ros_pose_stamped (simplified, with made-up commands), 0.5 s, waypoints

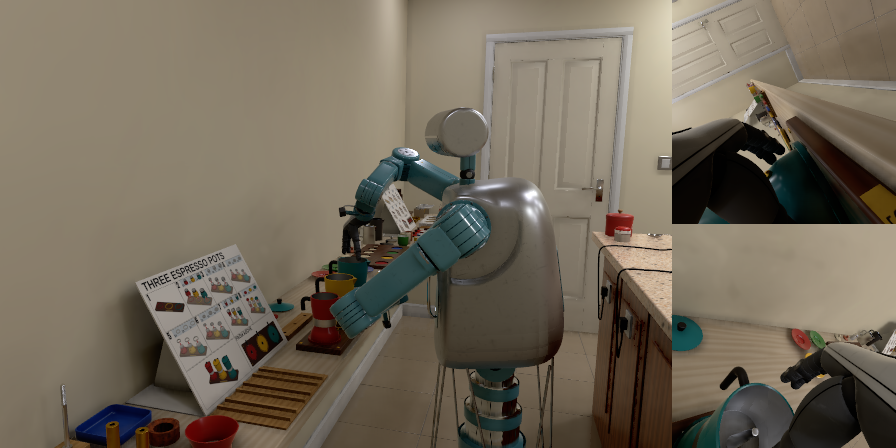R 443 -192 199, 0 1 -100, 59 -81 -1, 96, tips 15 -10 124, 23 101 126, 7 104 125. L 419 -183 51, 91 -26 -33, 27 96 1, 96, tips 15 13 123, 23 -106 124, 6 -106 126. Base. Camera -18 1403 551, 30 -94 -16, -95 -31 0
right_pose: {position: {x: 0.4427, y: -0.1925, z: 0.1985}, orientation: {x: -0.951, y: -0.309, z: 0.001, w: 0.003}}
right_gripper: {position: 0.0960}
right_thumb: {thumb_x: 0.0154, thumb_y: -0.0099, thumb_z: 0.1237}
right_index: {index_x: 0.0233, index_y: 0.1006, index_z: 0.1260}
right_middle: {middle_x: 0.0066, middle_y: 0.1041, middle_z: 0.1253}
left_pose: {position: {x: 0.4191, y: -0.1830, z: 0.0511}, orientation: {x: 0.116, y: 0.808, z: -0.076, w: 0.572}}
left_gripper: {position: 0.0960}
left_thumb: {thumb_x: 0.0153, thumb_y: 0.0127, thumb_z: 0.1228}
left_index: {index_x: 0.0233, index_y: -0.1062, index_z: 0.1238}
left_middle: {middle_x: 0.0061, middle_y: -0.1058, middle_z: 0.1255}
base: {forward: 0.0000, left: 0.0000, turn_left: 0.000}

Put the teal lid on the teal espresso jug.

right_pose: {position: {x: 0.4924, y: -0.1883, z: 0.2578}, orientation: {x: -0.905, y: -0.426, z: -0.001, w: 0.003}}
right_gripper: {position: 0.0540}
right_thumb: {thumb_x: 0.0155, thumb_y: 0.0145, thumb_z: 0.1244}
right_index: {index_x: 0.0234, index_y: 0.0801, index_z: 0.1255}
right_middle: {middle_x: 0.0066, middle_y: 0.0802, middle_z: 0.1253}
left_pose: {position: {x: 0.3547, y: -0.1017, z: 0.0684}, orientation: {x: 0.194, y: 0.795, z: -0.134, w: 0.559}}
left_gripper: {position: 0.0926}
left_thumb: {thumb_x: 0.0153, thumb_y: 0.0052, thumb_z: 0.1248}
left_index: {index_x: 0.0233, index_y: -0.0952, index_z: 0.1257}
left_middle: {middle_x: 0.0061, middle_y: -0.1008, middle_z: 0.1255}
base: {forward: -0.0001, left: 0.0000, turn_left: 0.000}
